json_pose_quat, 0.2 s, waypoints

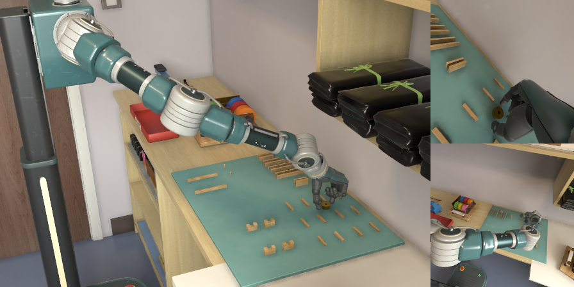R 631 -434 30, 0 0 -100, 96 28 0, 20, tips 15 22 124, 15 71 125, 6 43 74, -10 40 66, -21 39 59. Base. Camera -57 -1569 833, 28 86 -43, 94 -33 -4
{"arm": {"position": [0.631, -0.434, 0.030], "rotation": [0.002, -0.600, -0.800, -0.001], "gripper": 0.020, "thumb": [0.015, 0.022, 0.124], "index": [0.015, 0.071, 0.125], "middle": [0.006, 0.043, 0.074], "ring": [-0.010, 0.040, 0.066], "little": [-0.021, 0.039, 0.059]}, "base": [0.000, 0.000, 0.000]}

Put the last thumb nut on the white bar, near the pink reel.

{"arm": {"position": [0.631, -0.435, 0.027], "rotation": [-0.003, -0.600, -0.800, -0.001], "ring": [-0.010, 0.041, 0.066]}}
